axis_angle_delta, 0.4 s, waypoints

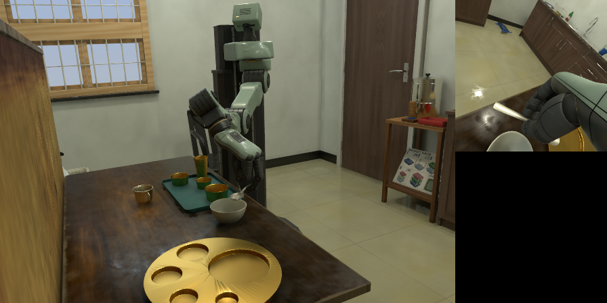R 735 -362 837, 0 0 -100, 84 54 0, 6, tips 20 44 149, 31 68 150, 8 69 149, -13 50 72. Base. Camera 1593 -752 1185, -90 35 -25, 38 93 -5

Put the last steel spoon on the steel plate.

position: -0.3 -0.2 0.1; rotation: -0.05 -0.05 -1.00 0.5; gripper: 0.0; thumb: 0.0 0.4 -0.1; index: 0.0 -0.2 0.0; middle: 0.0 -0.2 -0.1; ring: 0.0 -0.1 0.1
base: -3.7 0.2 -8.1
